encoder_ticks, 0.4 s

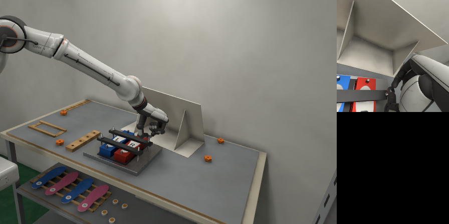R joints 46 26 94 17 30 -44, 582 -452 109, 0 0 -100, 88 -48 0, 5, tips 24 47 154, 25 83 157, 9 62 95, -14 59 84, -31 57 76. Torso joints 501. Base. Camera -339 -911 683, 85 36 -39, 43 -90 11
2571,2344,3119,2237,2389,1552,5,24,47,154,25,83,157,9,62,95,-14,59,84,-31,57,76,501,0,0,2048

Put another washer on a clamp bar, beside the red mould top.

2573,2341,3137,2280,2364,1522,1,24,49,153,26,81,156,9,62,96,-14,59,85,-30,57,77,501,0,0,2048
